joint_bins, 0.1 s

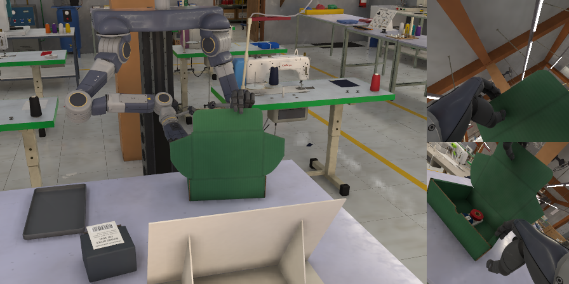R joints 38 56 -113 112 -4 -78 88, 457 -51 82, 30 2 -96, 95 8 30, 57, tips 15 11 124, 24 82 125, 6 83 125, -10 40 67, -21 39 60. L joints 34 23 -51 94 13 1 5, 627 76 291, 89 -34 -31, -29 12 -95, 21, tips 15 -28 124, 24 -68 126, 7 -60 126, -10 -40 66, -22 -39 60. Torso joints 701. Base. Camera 1885 -482 732, -87 33 -36, 35 94 0

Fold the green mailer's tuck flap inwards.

128 128 128 128 128 128 128 148 128 128 128 128 128 128 128 128 128 128 128 128 128 128 128 136 125 120 131 127 130 128 0 129 119 124 127 132 126 128 132 126 128 128 127 129 127 127 128 128 128 128
